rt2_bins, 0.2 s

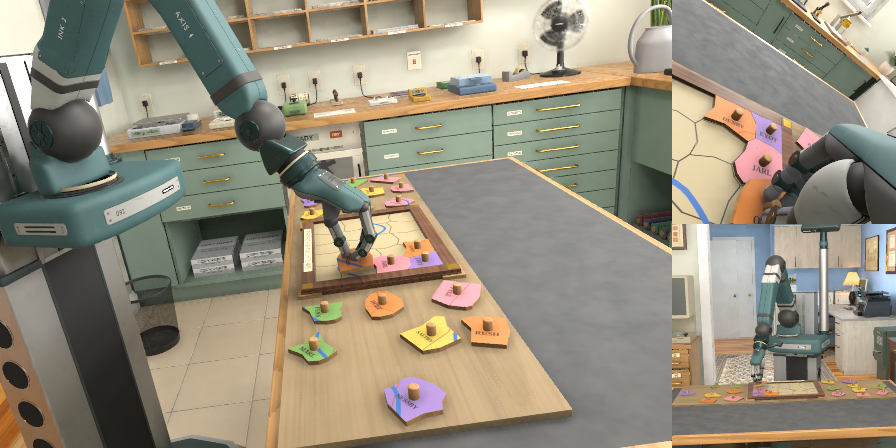R 548 19 56, 0 4 -100, 100 -5 0, 4, tips 15 37 125, 24 56 125, 6 57 125. Camera 814 -698 377, -35 87 -34, 94 33 -12

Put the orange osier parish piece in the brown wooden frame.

0 128 128 128 130 128 126 255 128 128 128 128 128 128 128 128 128
